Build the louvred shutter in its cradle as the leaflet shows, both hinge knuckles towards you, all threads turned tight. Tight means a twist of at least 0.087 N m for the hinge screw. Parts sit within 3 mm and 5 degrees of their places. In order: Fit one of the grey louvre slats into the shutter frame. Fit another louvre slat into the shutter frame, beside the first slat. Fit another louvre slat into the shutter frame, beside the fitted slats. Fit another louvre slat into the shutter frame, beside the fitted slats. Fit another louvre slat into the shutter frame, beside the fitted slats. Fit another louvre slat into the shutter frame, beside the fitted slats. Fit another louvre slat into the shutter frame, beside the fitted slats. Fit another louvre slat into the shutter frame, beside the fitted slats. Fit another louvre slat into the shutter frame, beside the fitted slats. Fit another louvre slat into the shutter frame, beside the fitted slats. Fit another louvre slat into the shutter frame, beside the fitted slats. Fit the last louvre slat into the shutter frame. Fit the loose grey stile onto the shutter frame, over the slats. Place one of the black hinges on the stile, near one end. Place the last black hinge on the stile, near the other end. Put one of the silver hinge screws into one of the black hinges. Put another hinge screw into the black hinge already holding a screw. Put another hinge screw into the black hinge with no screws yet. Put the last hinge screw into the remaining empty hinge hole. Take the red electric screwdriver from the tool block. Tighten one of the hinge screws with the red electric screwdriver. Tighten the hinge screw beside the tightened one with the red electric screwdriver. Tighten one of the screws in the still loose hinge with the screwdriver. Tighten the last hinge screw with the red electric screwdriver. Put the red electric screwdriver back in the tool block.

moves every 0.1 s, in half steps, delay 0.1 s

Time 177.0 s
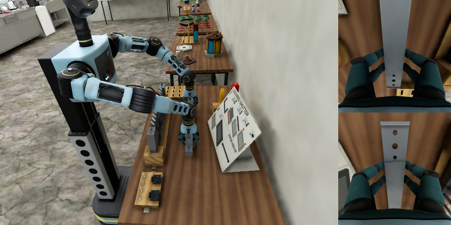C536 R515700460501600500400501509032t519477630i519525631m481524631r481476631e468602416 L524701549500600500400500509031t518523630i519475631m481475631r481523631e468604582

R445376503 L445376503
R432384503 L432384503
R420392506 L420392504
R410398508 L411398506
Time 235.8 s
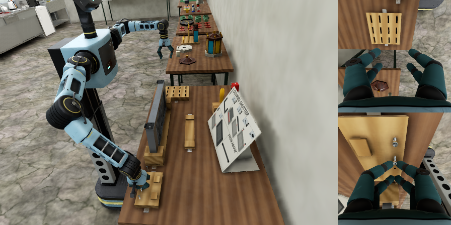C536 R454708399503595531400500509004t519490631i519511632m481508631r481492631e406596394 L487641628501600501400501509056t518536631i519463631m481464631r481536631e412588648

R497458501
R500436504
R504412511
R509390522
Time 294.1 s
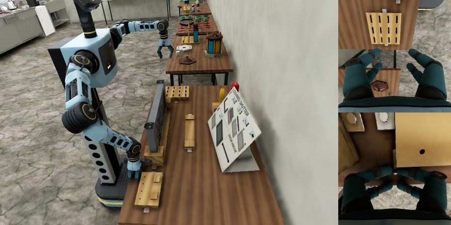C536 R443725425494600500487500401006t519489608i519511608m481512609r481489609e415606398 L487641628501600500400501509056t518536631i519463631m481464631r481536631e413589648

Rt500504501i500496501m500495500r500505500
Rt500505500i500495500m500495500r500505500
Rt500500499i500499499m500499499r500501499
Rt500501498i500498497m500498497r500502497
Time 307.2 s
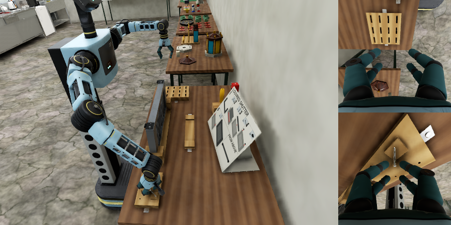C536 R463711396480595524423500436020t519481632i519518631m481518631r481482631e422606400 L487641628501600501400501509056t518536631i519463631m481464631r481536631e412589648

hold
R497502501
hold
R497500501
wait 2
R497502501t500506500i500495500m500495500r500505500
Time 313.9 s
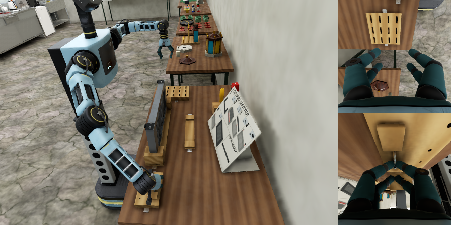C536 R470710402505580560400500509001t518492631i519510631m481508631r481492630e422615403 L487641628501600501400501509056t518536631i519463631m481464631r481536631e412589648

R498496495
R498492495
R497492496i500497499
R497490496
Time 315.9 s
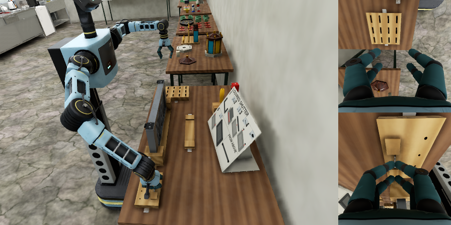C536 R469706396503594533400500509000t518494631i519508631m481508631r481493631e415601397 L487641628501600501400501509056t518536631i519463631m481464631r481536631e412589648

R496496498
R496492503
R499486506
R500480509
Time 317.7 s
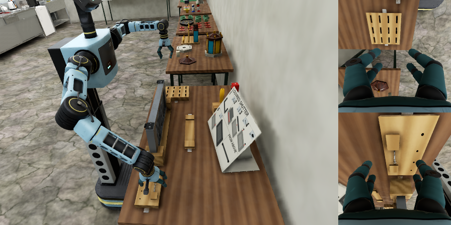C536 R469701397503595531400500509099t518442634i519557634m481556634r481442634e412598395 L487641628501600501400501509056t518536631i519463631m481464631r481536631e412589648

hold
R500500500500502500500t500504499i500496499m500496499r500504499
R497502501497514501500t500512500i500488500m500489500r500512500
R495504502496528503500i500488500m500488500r500512500
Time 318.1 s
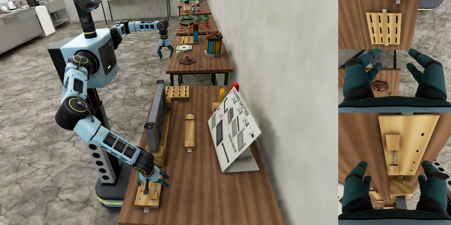C536 R469702397504595530401500511104t518440631i519560631m481560631r481440631e412598395 L487641628501600501400501509056t518536631i519463631m481464631r481536631e412589648

R492506503496538505500t500511500i500489500m500489500r500511500
R492506503496542505500t500511500i500489500m500489500r500511500
R492508503494544504500t500511497i500489495m500489496r500511496
R492508503494544504500t500511490i500489490m500489491r500511491
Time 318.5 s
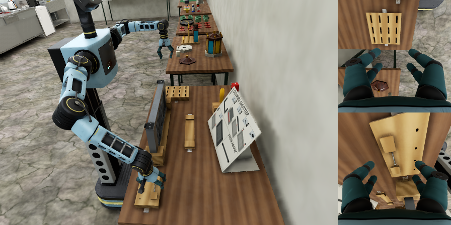C536 R469703398507596527405498531079t518453631i519548631m481548631r481452631e410598395 L487641628501600501400501509056t518536631i519463631m481464631r481536631e412589648

R492508503494544504500t500515483i500483483m500485484r500515484
R493506501494544504500t500514484i500485484m500485484r500515484
R494506504494544504500t501511488i500488488m500488487r500512487
R494508504494544504500t501509493i500492492m500492491r500509491
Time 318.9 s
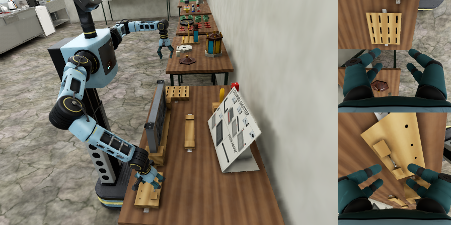C536 R468704398512597520418498558040t519472613i519528614m481529614r481471614e408597394 L487641628501600501400501509056t518536631i519463631m481464631r481536631e412589648

R492508503494544504500t500508497i500492496m500492495r500508495
R492508503495544502500t500510498i500491497m500492497r500508497
R493508501495544502500t500506499i500492499m500491499r500509499
R494508504496544503500t500504499m500494499r500506499
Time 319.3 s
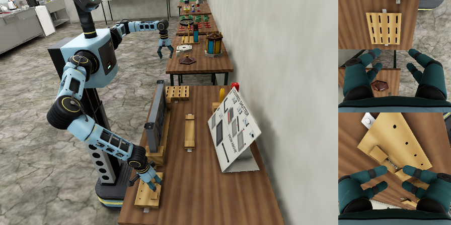C536 R467706398514598514434499575023t519481609i519520610m481521610r481479610e407596394 L487641628501600501400501509056t518536631i519463631m481464631r481536631e412589648

R494508504496542505500i500498499m500498499r500502499
R494506504496542505500t500504499i500496498m500497498r500503498
R496504505497544507500t500501500i500498499m500498499r500502499
R497500507498544508500i500500501m500499501r500501501
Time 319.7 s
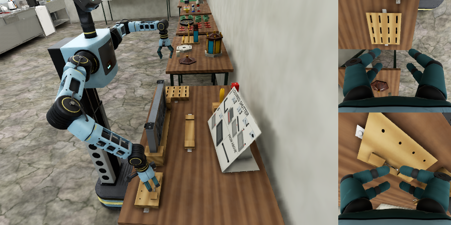C536 R466707398514599508455500589014t519485608i519516608m481516608r481484608e406596394 L487641628501600501400501509056t518536631i519463631m481464631r481536631e412589648

R498498508500544509500i500501501m500500501r500500501e513498502
R499498506500544509500e513496502
R499498506500544509500
R498498508500544509500
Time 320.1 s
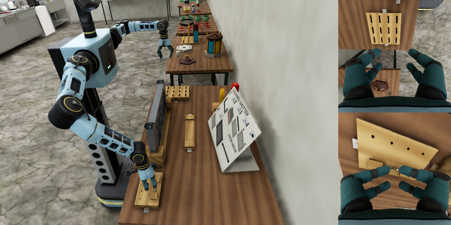C536 R466707399511599504480498598015t519485609i519516609m481516609r481484609e408596394 L487641628501600501400501509056t518536631i519463631m481464631r481536631e412589648

R498498508500544509500
R498498508500544509500
R499498506500544509500
R497498505502544510500
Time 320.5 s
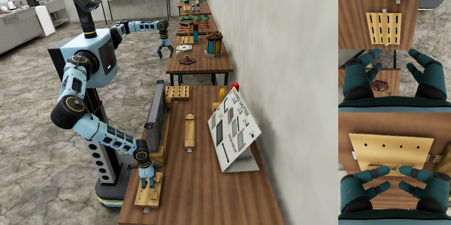C536 R466707401506600502506498600015t519484609i519516609m481516609r481484609e410597395 L487641628501600501400501509056t518536631i519463631m481464631r481536631e412589648

R497498505502542510500
R497498507503542508500
R498498508501542507500
R499498506500544509500
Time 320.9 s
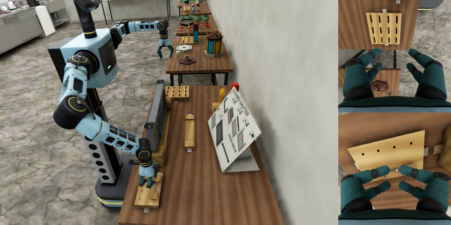C536 R465707402501600502532498595015t519484609i519516609m481516609r481484609e411597395 L487641628501600501400501509056t518536631i519463631m481464631r481536631e412589648

R499498506500544509500
R499498506500544509500
R501500507503544508500
R502502505506544505500
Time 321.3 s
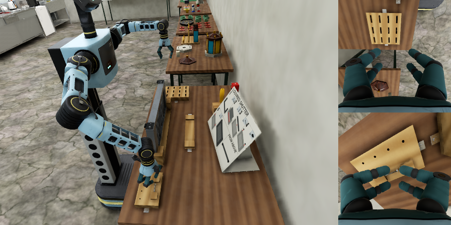C536 R466707403496600503555500583015t519484609i519516609m481516609r481484609e413598395 L487641628501600501400501509056t518536631i519463631m481464631r481536631e412589648

R505502503509544504500
R505502503509546504500e512502503
R505504503511546505500
R505504504509546504500
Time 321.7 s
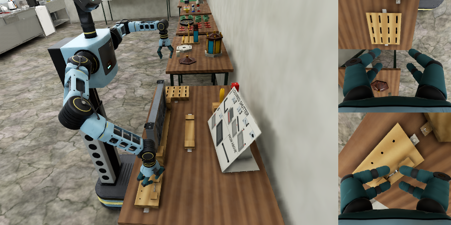C536 R466707404494599509576499565015t519484609i519516609m481516609r481484609e415599396 L487641628501600501400501509056t518536631i519463631m481464631r481536631e412589648

R505504504509546504500
R505504504509546504500
R505504503509544504500
R505504503510544503500
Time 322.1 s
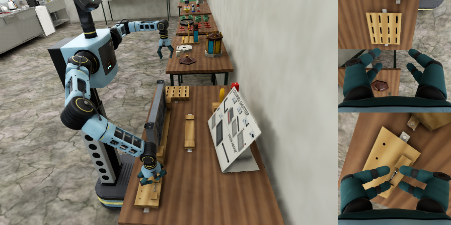C536 R468708405495599516591498542015t519484609i519516609m481516609r481484609e416599396 L487641628501600501400501509056t518536631i519463631m481464631r481536631e412589648

R505504504509544504500
R505502504509546504500
R505502504509546504500
R503504504509544504500
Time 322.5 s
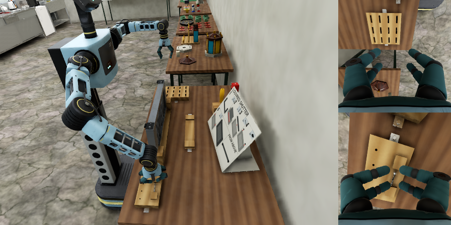C536 R469709405497598522599499517015t519484609i519516609m481516609r481484609e416601397 L487641628501600501400501509056t518536631i519463631m481464631r481536631e412589648

R501514503505530503500
R500526500504516500500
R500532500
R498530499
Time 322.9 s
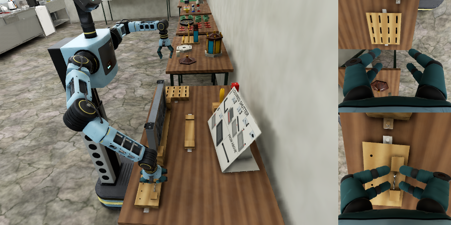C536 R469712406500597526600500499015t519484609i519516609m481516609r481484609e417602397 L487641628501600501400501509056t518536631i519463631m481464631r481536631e412589648

R497520501
hold
hold
hold
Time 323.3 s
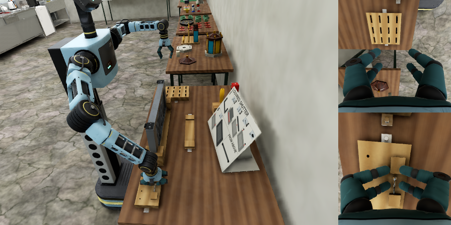C536 R469715406500597526600500499015t519484609i519516609m481516609r481484609e419605399 L487641628501600501400501509056t518536631i519463631m481464631r481536631e412589648

R499504497502500501500
R497508496504500500500
R497512496
R499512497
R498510499
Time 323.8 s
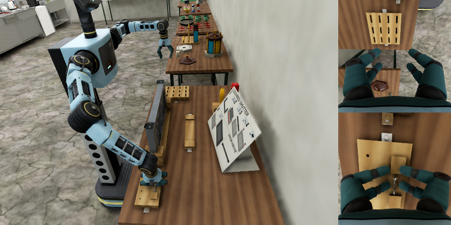C536 R469716405500596528600500499015t519484609i519516609m481516609r481484609e419606399 L487641628501600501400501509056t518536631i519463631m481464631r481536631e412589648

R497508501
hold
hold
R498502499t500505500i500495500m500495500r500505500
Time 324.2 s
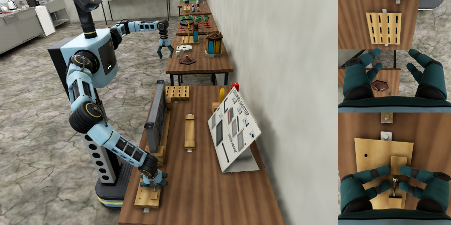C536 R469718405500596528600500499015t519484609i519516609m481516609r481484609e420607400 L487641628501600500400501509056t518536631i519463631m481464631r481536631e412589648

hold
R498504499t500505500i500495500
Rt500505500i500495500m500496501r500504501
Rt500505500i500495500m500496501r500504501
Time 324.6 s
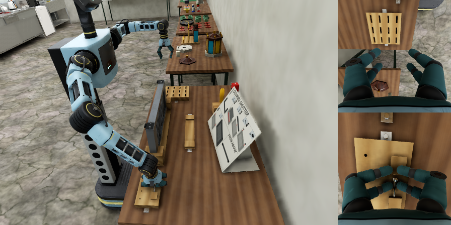C536 R469718405500596528600500499005t519490609i519511609m481511608r481489608e420607400 L487641628501600500400501509056t518536631i519463631m481464631r481536631e412589648

Rt500505500i500495500m500496501r500504501
Ri500495500m500496501r500504501
Rt499500500i500499500m500500501r500500501
Rt500501499i500498498m500499500r500501500
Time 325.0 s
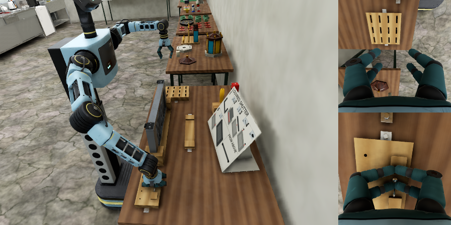C536 R469718405500596528600500499000t519494609i519507609m481507607r481493607e420607400 L487641628501600500400501509056t518536631i519463631m481464631r481536631e412589648

Rm500500499r500500499
hold
Rt500501499
R498500499
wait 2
R499496502m500499500r500501500
R499490502
R498484504
R498480504
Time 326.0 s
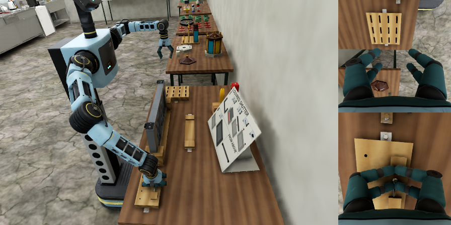C536 R470717405500596528600500499000t518494609i519507609m481507607r481494607e420607400 L487641628501600501400501509056t518536631i519463631m481464631r481536631e412589648

R498478504t500502499
R499478502
R498474499
R499474502i500498498
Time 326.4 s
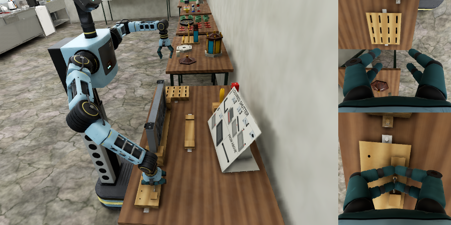C536 R469714406500596528600500499000t518494609i519507609m481507608r481493608e418605398 L487641628501600501400501509056t518536631i519463631m481464631r481536631e412589648

R497480501
hold
hold
Rt500501500
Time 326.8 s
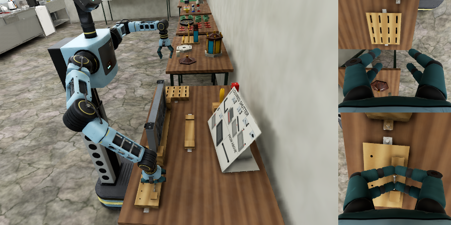C536 R469711406500596528600500499000t518494609i519507609m481507608r481493608e417602397 L487641628501600501400501509056t518536631i519463631m481464631r481536631e412589648

hold
Rt500500499i500498499
R499504497500504500500t500498499i500501499m500501500r500499500
R499508493497506501500t500493500i500505500m500505501r500495501
R499512493497506501500t500491500i500508500m500508501r500492501
R500514496t500493501
R498516499498502499500
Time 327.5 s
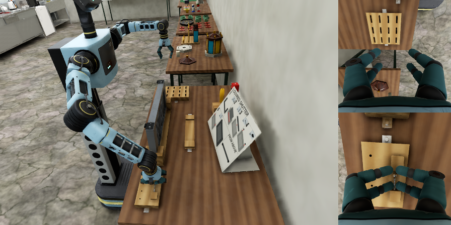C536 R469712405501596527600500497007t518488609i519511609m481511609r481489609e417603398 L487641628501600501400501509056t518536631i519463631m481464631r481536631e412589648

R498518499
R498518499
R500518500
R500514500
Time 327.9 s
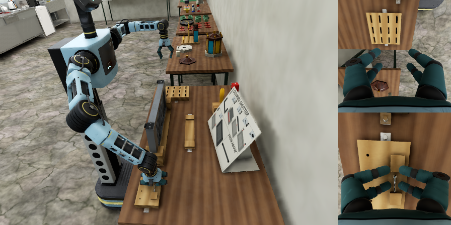C536 R469715405501596526600500496014t518485609i519515609m481515609r481485609e418605399 L487641628501600501400501509056t518536631i519463631m481464631r481536631e412589648

R497512501
R497510501
R497508501
hold
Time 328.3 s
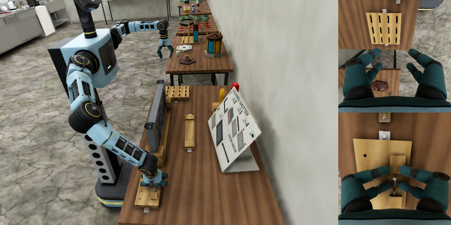C536 R470718405501596526600500496014t518485609i519515609m481515609r481485609e420607399 L487641628501600501400501509056t518536631i519463631m481464631r481536631e412589648

R498502499
hold
Rm500500501r500499501
hold
Rt500505500i500495500m500496501r500504501
hold
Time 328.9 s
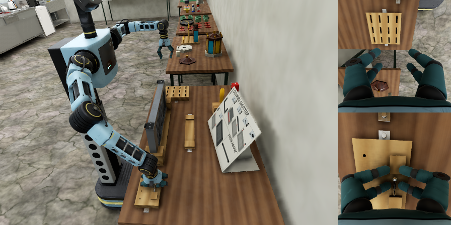C536 R470718405501597526600500496014t518485609i519515609m481515608r481485608e420607400 L487641628501600500400501509056t518536631i519463631m481464631r481536631e412589648

Rt500505500m500496501r500504501
Rt500505500i500495501m500496501r500504501
Rt500505500i500495501m500496501r500504501
Rt500505499i500495500m500495500r500504500
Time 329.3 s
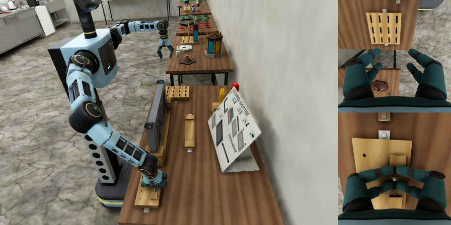C536 R470718405501597526600500496001t518492609i519509609m481509609r481490609e420607400 L487641628501600500400501509056t518536631i519463631m481464631r481536631e412589648

Rt500503500i500496500m500495501r500505501
Rt500501499i500498498m500499499r500501499
Rt500501498i500497497m500499499r500501499
hold
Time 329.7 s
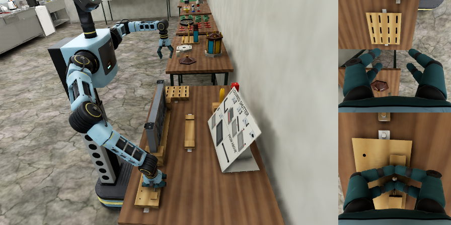C536 R470718405501597526600500496000t518494609i519507609m481506608r481493608e420607400 L487641628501600500400501509056t518536631i519463631m481464631r481536631e412589648

hold
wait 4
R497498501i500499499
R499494502e504492500
R499490502
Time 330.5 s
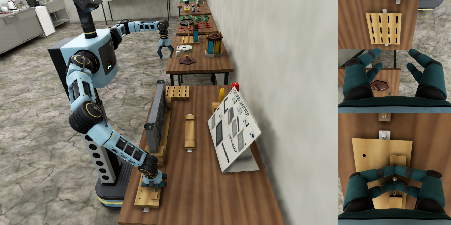C536 R470718405501597526600500496000t519494609i519507609m481506608r481493608e420607400 L487641628501600501400501509056t518536631i519463631m481464631r481536631e412589648

R499486502
R499484502
R498482504m500501500
hold
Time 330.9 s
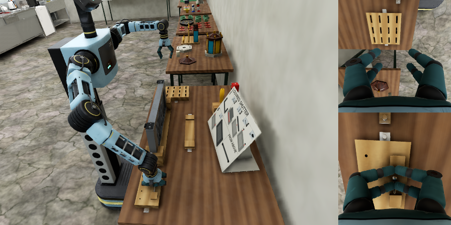C536 R470716405501596526600500496000t519494608i519507609m481506608r481493608e420605399 L487641628501600501400501509056t518536631i519463631m481464631r481536631e412589648

Rr500500499
R498498499m500499499
hold
hold
R498500504t500501500r500501500
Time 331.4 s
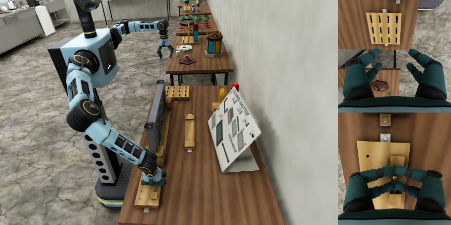C536 R470715405501596526600500496000t519494608i519507609m481507608r481493608e419604399 L487641628501600501400501509056t518536631i519463631m481464631r481536631e412589648

R499500506t500498500i500501499m500501500r500499500
R500500509t500493500i500507500m500506501r500494501
R500498509t500490500i500510500m500509501r500491501
R497498510t500491500m500508501
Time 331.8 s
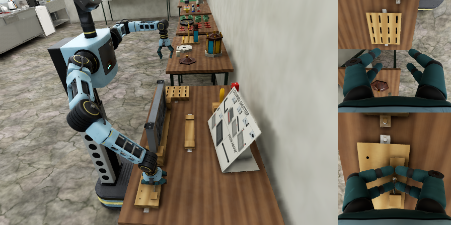C536 R470715406501596526600500496004t519490609i519510609m481510608r481490608e419604399 L487641628501600501400501509056t518536631i519463631m481464631r481536631e412589648

R498500508
R497504505t500499500i500501500
R498508504
R497510501
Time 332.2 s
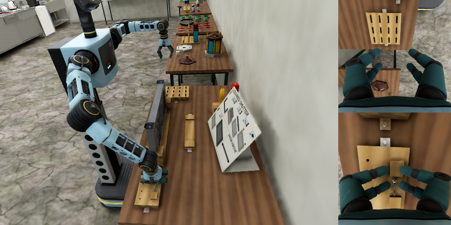C536 R470715408501596526600500496017t519483609i519517609m481516609r481484609e419604399 L487641628501600501400501509056t518536631i519463631m481464631r481536631e412589648

R498512499
R498512499498500499500
R499510502
R499508502
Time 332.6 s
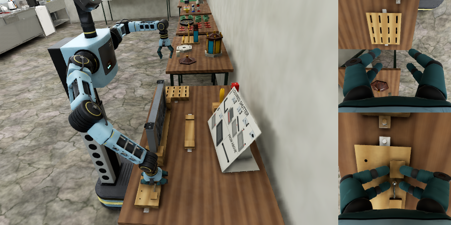C536 R470717408501597526600500496016t519484609i519516609m481516609r481484609e420605399 L487641628501600501400501509056t518536631i519463631m481464631r481536631e412589648

hold
R498504499
hold
hold
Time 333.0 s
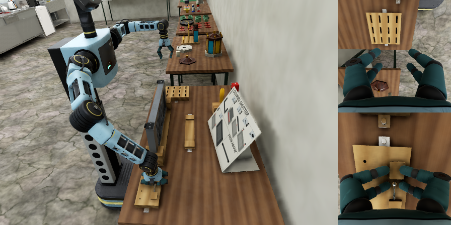C536 R470718408501597525600500496016t519484609i519516609m481516609r481484608e421606400 L487641628501600500400501509056t518536631i519463631m481464631r481536631e412589648

hold
Rt500505500i500495500m500496500r500504500
hold
R496500500t500505500i500495500m500496501r500504501
Rt500505500i500495500m500496501r500504501
